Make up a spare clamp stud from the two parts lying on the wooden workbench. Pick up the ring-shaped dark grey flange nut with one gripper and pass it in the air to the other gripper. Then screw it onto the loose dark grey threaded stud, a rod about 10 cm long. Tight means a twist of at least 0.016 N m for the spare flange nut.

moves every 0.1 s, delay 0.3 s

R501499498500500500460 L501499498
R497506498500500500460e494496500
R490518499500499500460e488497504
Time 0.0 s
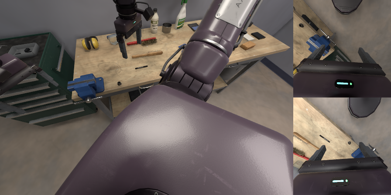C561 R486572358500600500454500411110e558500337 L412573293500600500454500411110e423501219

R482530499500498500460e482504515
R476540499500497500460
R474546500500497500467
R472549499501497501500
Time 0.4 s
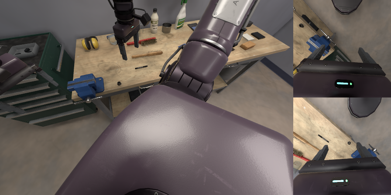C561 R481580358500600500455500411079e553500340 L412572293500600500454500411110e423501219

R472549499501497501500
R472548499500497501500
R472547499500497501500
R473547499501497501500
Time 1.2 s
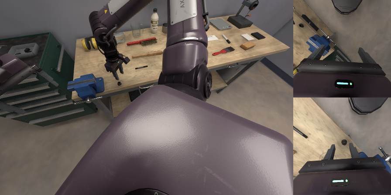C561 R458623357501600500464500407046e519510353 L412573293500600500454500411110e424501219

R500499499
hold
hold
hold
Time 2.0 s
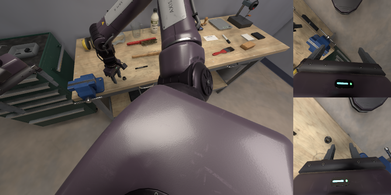C561 R454628358500600500465500406046e515512354 L412573293500600500454500411110e424501219

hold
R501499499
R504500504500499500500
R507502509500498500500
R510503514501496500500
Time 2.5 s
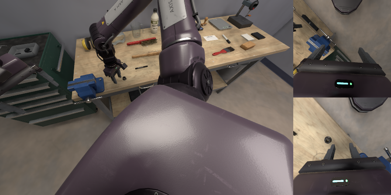C561 R454628357500600500465500406046e516512354 L412573293500600500454500411110e423501219

R513504518501495500500
R513506518500496500500
R512509516500496500500
R508512510 L500500498
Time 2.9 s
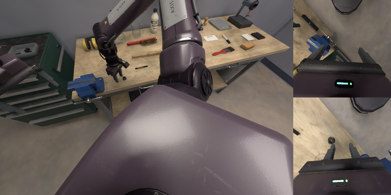C561 R458629363500600500469500405046e519513354 L412573293500600500454500411110e424501219

R504514503
R501512500
R500509499
hold
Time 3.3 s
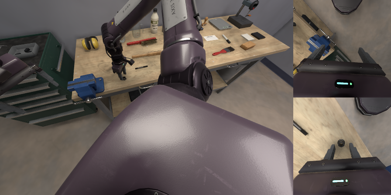C561 R462634369500600500473500404046e519516356 L412573293500600500454500411110e423501218

hold
R501499498500500500460
R501499498500500500460
R500499499500500500460
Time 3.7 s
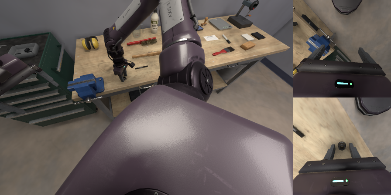C561 R462638369500600500473500404046e518517356 L412573293500600500454500411110e423501219

hold
R501499499500500500462
hold
hold
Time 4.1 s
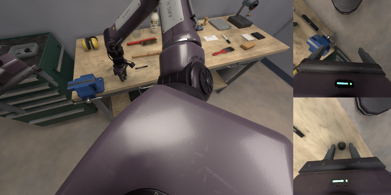C561 R462638369500600500473500404030e518518356 L412573293500600500454500411110e423501219

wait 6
R501498498
hold
hold
hold
R500494499 L504501503502512499460e504497501
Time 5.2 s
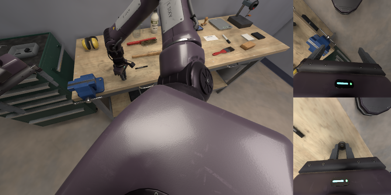C561 R462637369500600500473500404021e518517356 L412573293500600500454500411110e423501219

R500489499 L509502508505526497460
R501488498 L513503511508538496460
R501488498e499492496 L514504514510546496500
R500487498e499493496 L515505516512550497460
R500486498e503495498 L516505517514551499460
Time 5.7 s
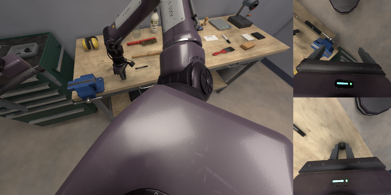C561 R462635369500600500473500404021e519516356 L415574296504600504432506427109e423500217

R501484497499501501500e506495498 L516504517515551501473
R501481496498502502500 L517503517517551502500
R501480495498503502500 L517504516519550503500e496502497
R500480494498503502500 L516504516520549505500
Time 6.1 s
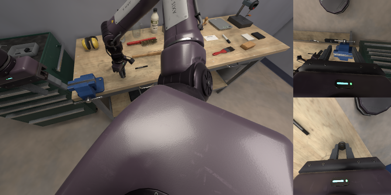C561 R462629369499600500473499404021e522513354 L421576304515598516401515498052e422501215

R500481493497504502500 L515503517522549507500
R500481493496505503500 L516504517523548508500
R501480491495506504500 L516503517524547510500
R500480489493506504500 L516503516526546511500e499504503
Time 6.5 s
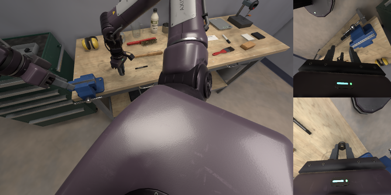C561 R461621367496600496469495405021e528511353 L428578312526592528429499570046e420502214

R500480488493507504500 L517503516528545512500e499504504
R500480489493508505500 L516503516529543514500
R500481489493507505500 L515503516530541515500
R500481488493507504500 L515503517531541517500
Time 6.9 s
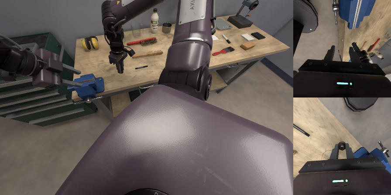C561 R461612363489599488461484409021e537512353 L435580321536585539496460591046e419503214

R500481488493507504500 L515503517532539518500
R500481489492507504500 L515503516533538519500e503507515
R500481489492507503500 L515503516534536520500e504508515
R501482489493506503500 L516502516535534521500e498515513
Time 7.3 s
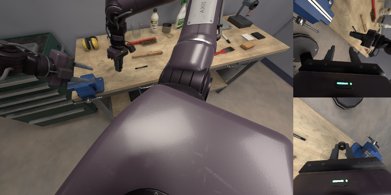C561 R461604359481596479452472417021e547516353 L442581329545574550558433547046e419506218

R501484489494505503500 L515502515536533522500e494520512
R500486491494505503500 L514502515537531523500e494521512
R500488492495504502500 L513502513533526521500e494521511
R500489493495504502500 L512502512527519517500e497518511
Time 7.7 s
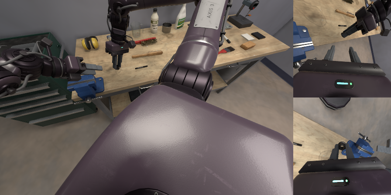C561 R461596354473592471446460426021e553522353 L448583337553562558584452474046e419510224

R501489493495503502500 L512505511516511510500
R501489493496503501500 L513508511
R502493495498502501500 L513509511e501517512
L512509510e500518511
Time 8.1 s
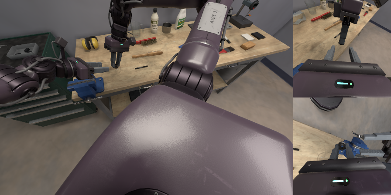C561 R460591352468588465443452433021e556527353 L454585344558551564574498433046e418517228

L509508508e501516511
L508506507e501514509
L507504505e501512507
L505503503
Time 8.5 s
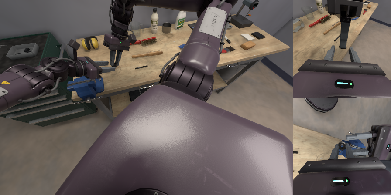C561 R460589350466586463442450436021e557528353 L459589349559550563573500432046e419523233

hold
L502499499
hold
hold
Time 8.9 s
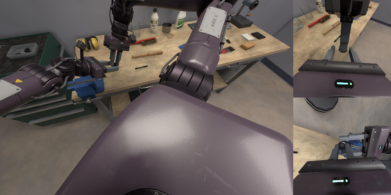C561 R460589350466587463442450436021e557528353 L461591352559550564574500432046e419526234

hold
hold
L500499497
R502499499 L501498497
L501498497
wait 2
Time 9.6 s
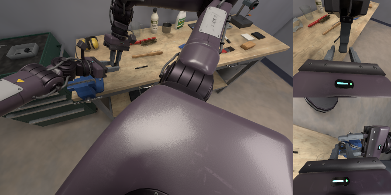C561 R460589350466587463442450436021e557528353 L461591352559550564574500432046e419526234

hold
L500499498501500500460
L500499498501500500460
L501499498500500500460
L501499499
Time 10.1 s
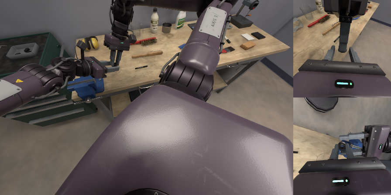C561 R461589351466587463442450436021e557528353 L461591351559550564574500432046e419525234

L501499499500500500460
hold
hold
hold
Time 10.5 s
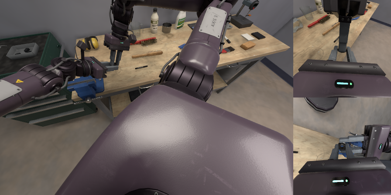C561 R461589351466587463442450436021e557528353 L462591351559550564573500432028e419525234

hold
hold
hold
hold
R502499498500500500517
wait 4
R501499498
hold
hold
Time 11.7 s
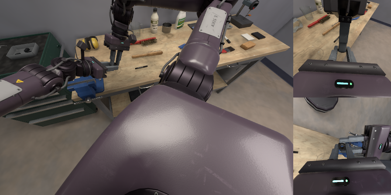C561 R461589351466587463442450436036e557528353 L461591352559550564574500432028e419526234

R504493501
R509481506e502487495
R514480513502497500500e501473490
R519491520507492500500e500469488
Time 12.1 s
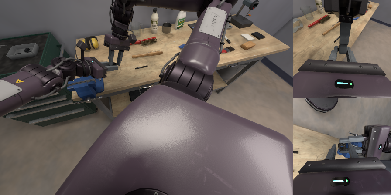C561 R461588351466587463442450436038e557528353 L461591352559550564574500432028e419526234

R523510527511486500500e495475491 L500498497502498499500
R525529533515480499500 L498495496505493498500
R525540536517476498500 L496492495509488496500
R526542536516475497500e484494505 L496490493512485494500
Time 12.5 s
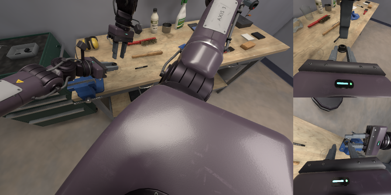C561 R469585361470590468450456425038e558517349 L461591351558549565574500433028e418526234

R526542535515474496500 L496488491514483493500
R526543535515474496500 L496487490515482493500
R526542535514474495500 L495487489516483493500
R526541535513474494500 L495487489516483492500e490523492
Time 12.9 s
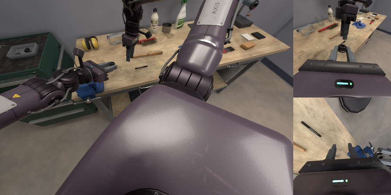C561 R480604377484597481483478404038e552513349 L460587349545532583588504452028e412528226

R522536531511477494500 L495489491514485493500
R517528524509482495500 L496491492512488494500
R512518515506488496500 L497494494508492496500
R506507505 L499497496
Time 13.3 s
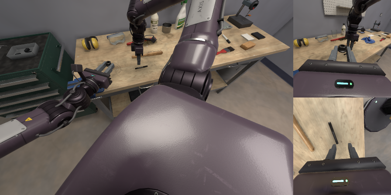C561 R490622393496600495520496402038e543514353 L457581345524508597597502476028e408537221

R501500500
hold
hold
hold
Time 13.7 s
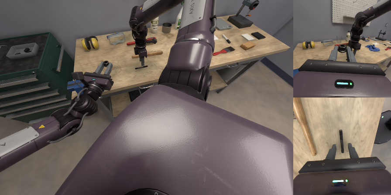C561 R493627398500600500531500405038e540515354 L456580344517500599599500483028e407541221

hold
R500498498
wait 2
R501499498
hold
R501500498
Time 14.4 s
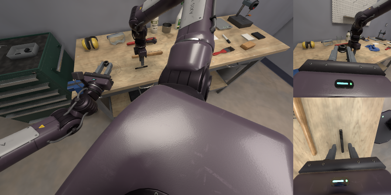C561 R493627398500600500530500405038e540515354 L456580344517500599599500483028e407541221

R500506498
R500514499
R501519500
R501520500
R501517499
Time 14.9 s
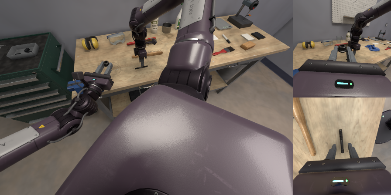C561 R493630398500600500530500405038e539517355 L456580344517500599599500483028e407541221

R500511498
R500505498
R501500499
R501498499
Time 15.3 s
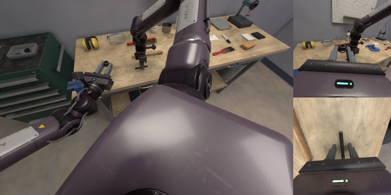C561 R493638398500600500530499405038e537521357 L456580344517500599599500483028e407541221

R501498498500500500462
hold
hold
hold
hold
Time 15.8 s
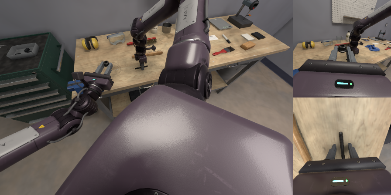C561 R493639398500600500530500405038e537521357 L456580344517500599599500483028e407541221

hold
hold
hold
R501486499
